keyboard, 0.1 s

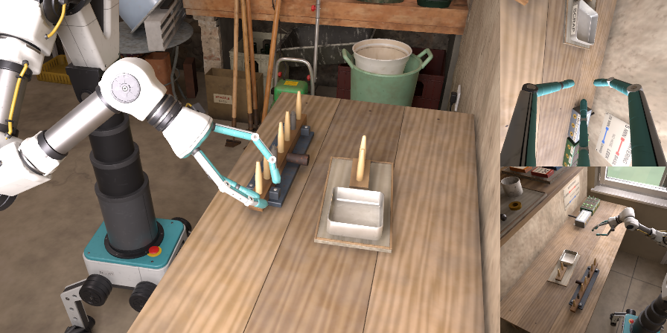R 3 529 685, 72 68 -13, 53 -66 -53, 46, tips 0 -29 200, 26 15 200, -25 15 200. Base. Camera 735, -2 57 82, 100 4 0

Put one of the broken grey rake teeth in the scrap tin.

> d8 f4 w15 k2 q3 j2 x18 thumb 0 -2 0 middle -1 1 0
